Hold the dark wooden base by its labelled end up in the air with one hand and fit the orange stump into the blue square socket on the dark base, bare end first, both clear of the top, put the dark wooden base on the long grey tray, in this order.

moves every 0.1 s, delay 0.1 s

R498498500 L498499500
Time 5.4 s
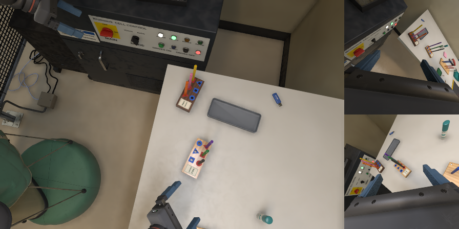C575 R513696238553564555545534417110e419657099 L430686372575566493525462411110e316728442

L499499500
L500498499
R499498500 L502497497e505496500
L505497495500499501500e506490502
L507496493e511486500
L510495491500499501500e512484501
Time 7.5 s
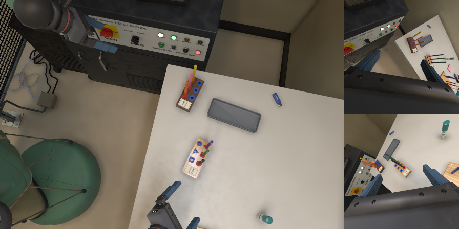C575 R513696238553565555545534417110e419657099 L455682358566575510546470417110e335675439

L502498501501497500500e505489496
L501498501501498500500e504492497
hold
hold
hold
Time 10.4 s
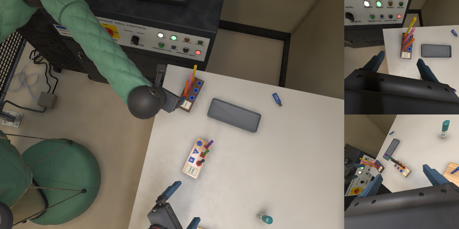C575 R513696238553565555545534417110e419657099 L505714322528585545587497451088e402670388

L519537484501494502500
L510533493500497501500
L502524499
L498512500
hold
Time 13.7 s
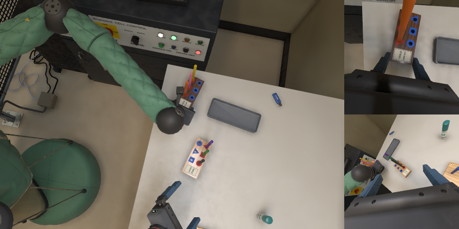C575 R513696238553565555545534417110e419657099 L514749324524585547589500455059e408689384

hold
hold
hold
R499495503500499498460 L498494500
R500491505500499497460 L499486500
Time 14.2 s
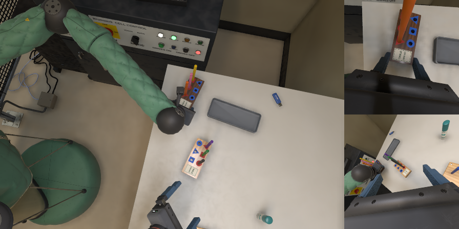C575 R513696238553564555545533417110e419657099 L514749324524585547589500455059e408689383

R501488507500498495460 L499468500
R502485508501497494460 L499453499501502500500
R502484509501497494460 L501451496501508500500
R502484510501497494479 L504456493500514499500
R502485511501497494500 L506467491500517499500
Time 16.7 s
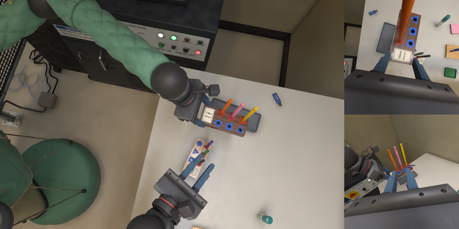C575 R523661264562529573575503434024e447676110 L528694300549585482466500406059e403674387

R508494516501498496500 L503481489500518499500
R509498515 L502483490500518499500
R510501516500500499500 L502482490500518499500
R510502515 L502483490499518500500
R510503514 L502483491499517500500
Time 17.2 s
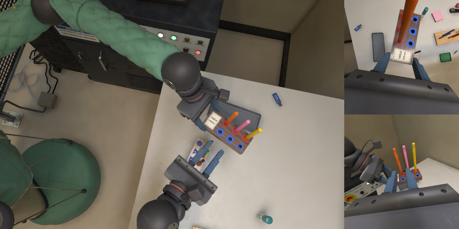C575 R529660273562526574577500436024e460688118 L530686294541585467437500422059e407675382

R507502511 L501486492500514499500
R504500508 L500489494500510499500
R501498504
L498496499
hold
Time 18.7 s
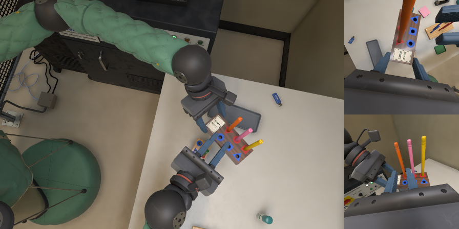C575 R533661277562526574576500436024e468697125 L531681291534585459423500436059e410675377

R516505520
R518507523
R514504518 L499498501
R510502515
R508501513 L497496500
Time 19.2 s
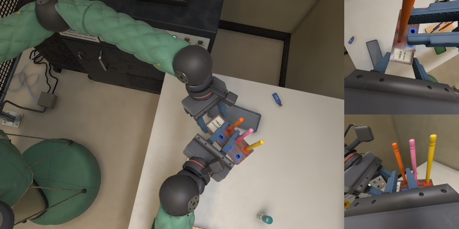C575 R541665286562526574577500436024e478709139 L532681292534585459423500436059e410675377

R505500508
R501499503
hold
hold
L498498500
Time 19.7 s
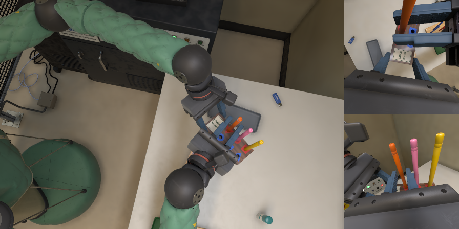C575 R543665288562526574576500436024e480711142 L531681291534585459423500436059e410675377

hold
R498498500500500500476
hold
hold
hold
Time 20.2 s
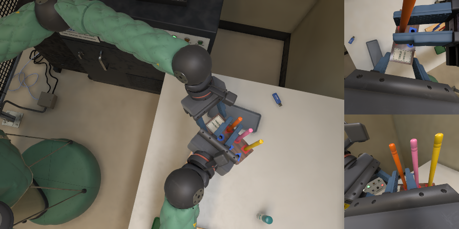C575 R543665288562526574576500436011e480711141 L531681291534585459423500436059e410675377

R498498501
hold
hold
hold
hold
R498495500
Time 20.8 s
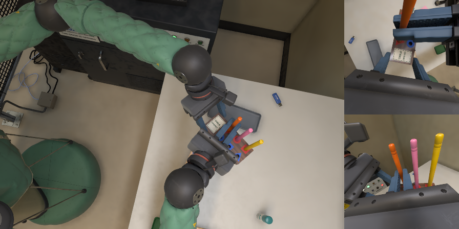C575 R543665288562526574576499435009e480711142 L531681291534585459423500436059e410675377

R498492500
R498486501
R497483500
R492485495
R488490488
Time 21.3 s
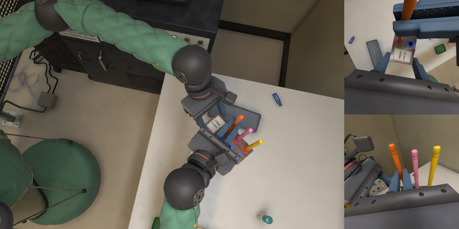C575 R542660288562526574576500435009e481710143 L531681292534585459423500436059e410675377

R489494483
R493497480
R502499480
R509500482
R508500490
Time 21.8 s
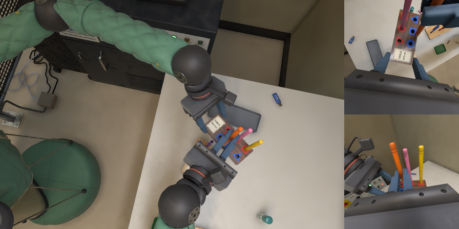C575 R541659279562526574576500436009e474704133 L531681291534585459423500436059e410675377

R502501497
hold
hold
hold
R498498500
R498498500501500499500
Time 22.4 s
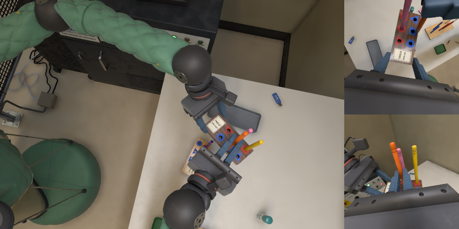C575 R542660277562526574576500435009e472701130 L531681291534585459423500436059e410675377

R500497500506500495500
R500496499511500491500
R498497499509500493500
hold
hold
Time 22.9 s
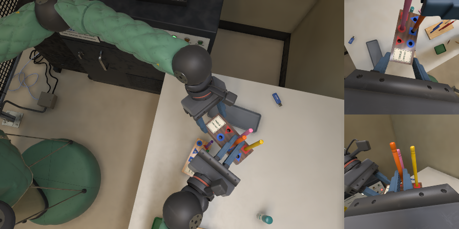C575 R542660277564512576576500435009e467697125 L531681291534585459423500436059e410675377

R499498501
R499498500500500499500
hold
hold
hold
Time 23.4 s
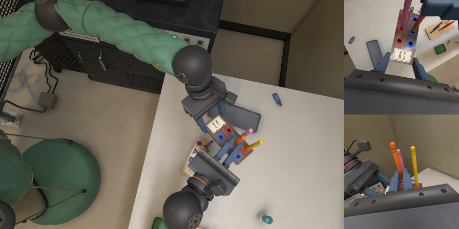C575 R543660277564511576576500435009e467697124 L531681291534585459423500436059e410675377

hold
R498498501
R497498501
hold
hold
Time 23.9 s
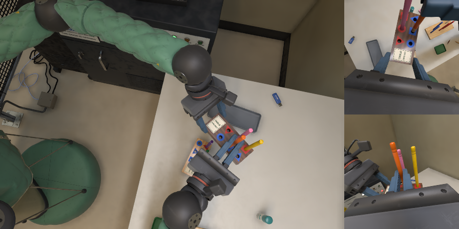C575 R542660277564511576576500435009e467697125 L531681291534585459423500436059e410675377

hold
R499499500500500500509
R499500500
R498501500
R498501500
R498500500
R498500500
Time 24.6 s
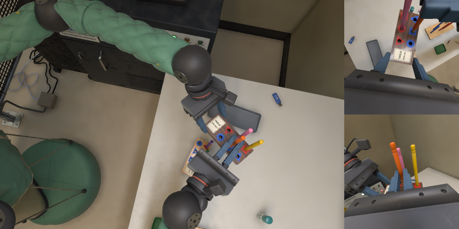C575 R543661277564511576576500435010e466696124 L531681291534585459423500436059e410675377

R498501500
R498501501
hold
hold
hold
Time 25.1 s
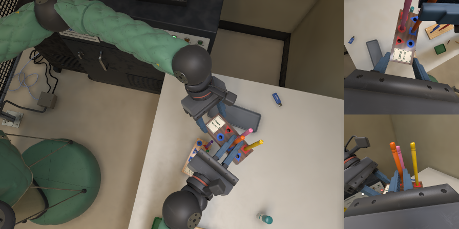C575 R543662277564511576576500435010e466696124 L531681291534585459423500436059e410675377

R498500500
R498502500
R498504500
R498505500
R498504500
R498502500
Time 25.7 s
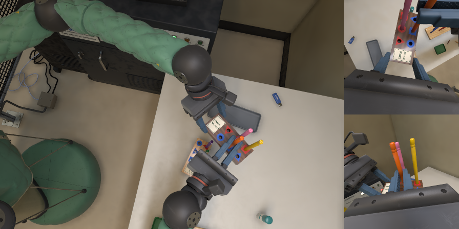C575 R543664277564511576576500435010e465695123 L531681291534585459423500436059e410675377

R498500500
hold
hold
L498497500
R498499500500500500515
hold
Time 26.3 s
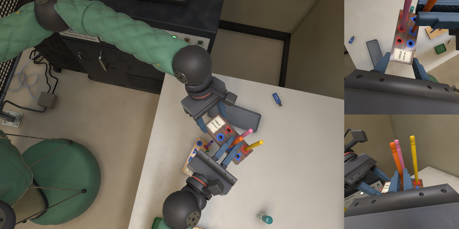C575 R543665277564511576576500435010e465695122 L531681291534585459423500436059e410675377

hold
hold
R497497498
R487496487
R477494475
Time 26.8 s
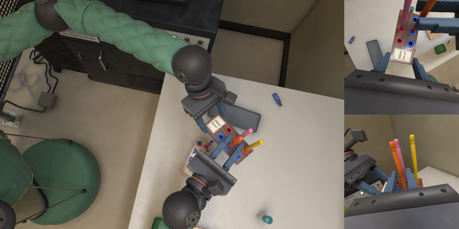C575 R542665276564511576576500435025e464694122 L531681291534585459423500436059e410675377

R471492468e455448469
R472493470e458460475 L497496500
R482496482e475478487
L500500500
hold
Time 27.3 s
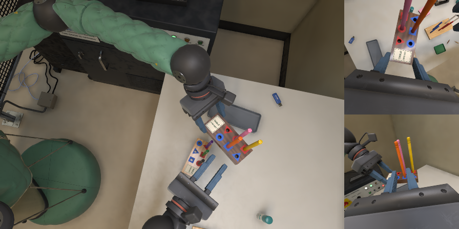C575 R531663264564511576576500435025e444671108 L531681291534585459423500436059e410675377

hold
hold
R496496500
R492493501498500501500 L499502503500498500500
R485489502495500504500 L505513509500495500500
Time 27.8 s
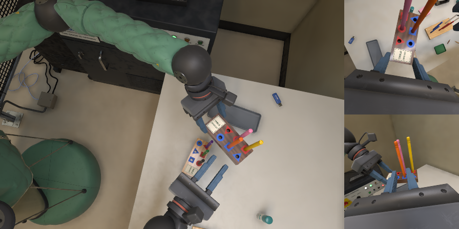C575 R531663264564511576576500435025e443671108 L531681291534585459423500436059e410675377

R479485503493500506500 L510526517500491500500
R476483504492500506500e494470505 L513536524500488499500
R480486504494500505500 L515542527499486499500
L516544528499486499500
R497498500499499501500 L516544526500486500500
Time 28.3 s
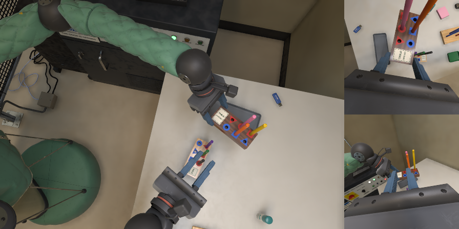C575 R522657265563526574576500435025e439657109 L539701304542584467439499421059e408684382

L516544526500486500500
L515544526500486500500
L514544527500486499500
L511545523500488499500
L507543516500492499500
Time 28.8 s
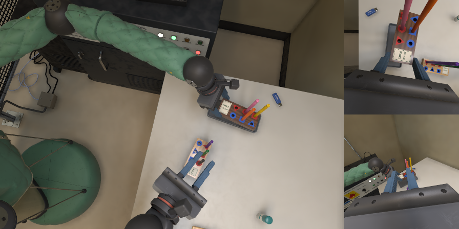C575 R522657265562526574577500436025e438656109 L547724316548585477459499409059e408692384

L503536507500496500500
L501527503
L499516500
L498505500500500499500
hold
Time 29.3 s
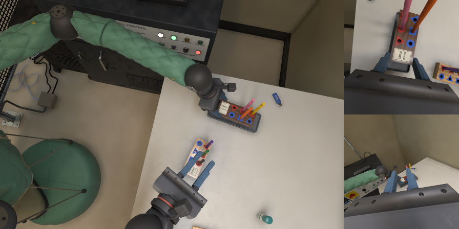C575 R522657265562526574577500436025e438656109 L549740319549585480464499407059e407701384

hold
hold
hold
hold
L499497500
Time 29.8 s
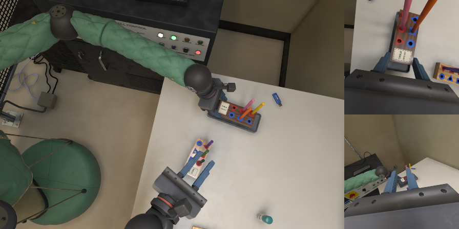C575 R522657265562526574577500436025e438656109 L549740319549585480464499407059e407701384

R498499500
hold
hold
hold
L499505501501500502500
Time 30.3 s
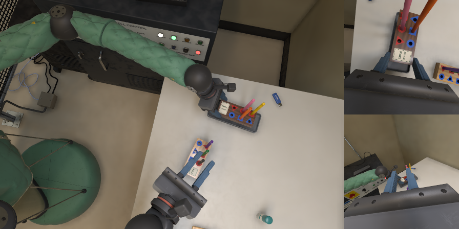C575 R522657265562526574577500436025e438656109 L549740319549585480464499407059e407701384

L499513501502499503500
L499515500
L499511500500500501500
R498497500 L498506500
hold
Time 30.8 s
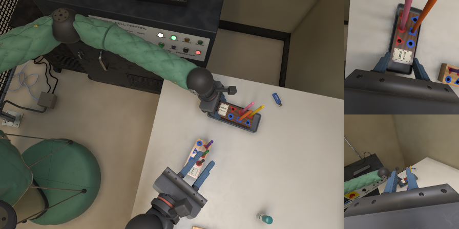C575 R522657265562526574577500436025e438656109 L550746319546587482464499407059e408702382

hold
hold
L499498500500500500514
hold
hold
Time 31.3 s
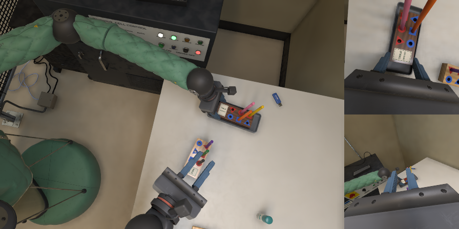C575 R522657265562526574577500436025e438656109 L549746319546587482464499407060e408703382

hold
L498495500
L494481502
L490465503
L489456504
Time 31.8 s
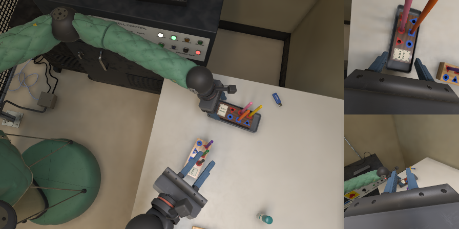C575 R522657265562526574577500436025e438656109 L548742320546587482464499407073e408701383

L489455504
L488455504
L489458504
L493473503
hold
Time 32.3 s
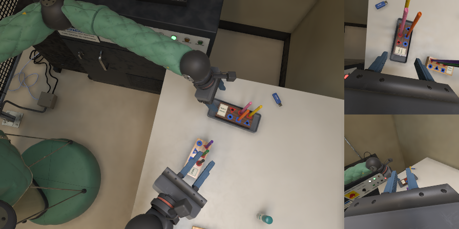C575 R522657265562526574577500436025e438656109 L543720322546587482464499407073e405690387

hold
hold
L498498500
hold
hold
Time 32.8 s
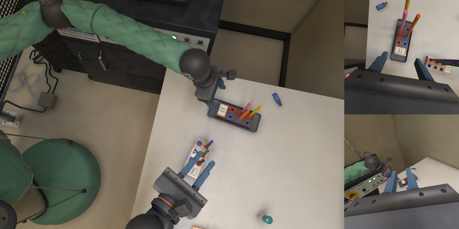C575 R522657265562526574577500436025e438656109 L543719322546587482464499407073e405689388

L497498500
hold
hold
hold
hold
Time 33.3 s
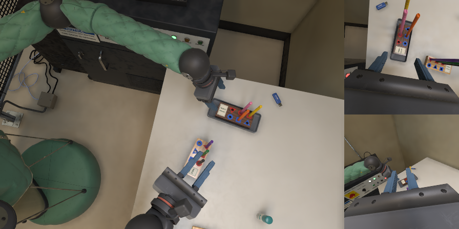C575 R522657265562526574577500436025e438656109 L543719322546587482464499407073e405689388

hold
hold
hold
hold
hold
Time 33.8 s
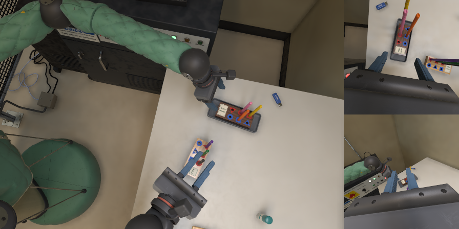C575 R522657265562526574577500436025e438656109 L543719322546587482464499407073e405689388

done
